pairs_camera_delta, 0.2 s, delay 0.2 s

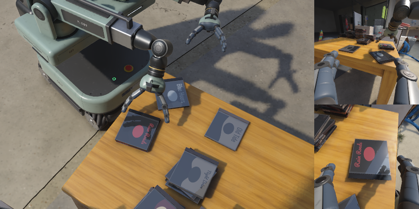R -43 35 1227, -25 93 27, -96 -27 5, 126, tips 0 -83 142, 12 77 145, -12 82 142. L 199 -246 1377, -20 85 -48, -98 -18 10, 126, tips 0 75 145, 12 -74 147, -12 -74 147. Camera 1114, 3 -54 -84

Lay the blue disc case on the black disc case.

R: position x=+70 y=-78 z=+55 rotation rx=+2.1 ry=-8.9 rz=-14.3 thumb thumb_x=+0 thumb_y=+1 thumb_z=+1 index index_x=+0 index_y=+2 index_z=-1 middle middle_x=+0 middle_y=-2 middle_z=+1 | L: position x=+0 y=+0 z=+0
